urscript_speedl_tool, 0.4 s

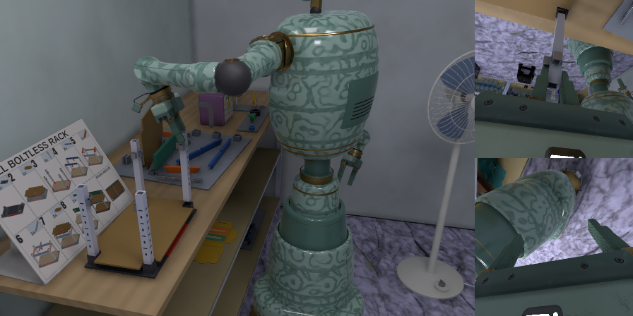R 479 967 1805, -35 87 -35, 61 49 62, 110. L -172 494 1219, 39 92 -9, 24 0 97, 20. Base. Camera 1566, -1 42 91, 100 2 0

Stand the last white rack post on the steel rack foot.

speedl(in_tool([0.000, 0.000, 0.000, 0.00, 0.00, 0.00]), a=5) # right
rq_move(0) # right
speedl(in_tool([0.014, 0.003, 0.026, 0.01, -0.01, -0.03]), a=5) # left
rq_move(255) # left
set_base([0.000, 0.000, 0.000])
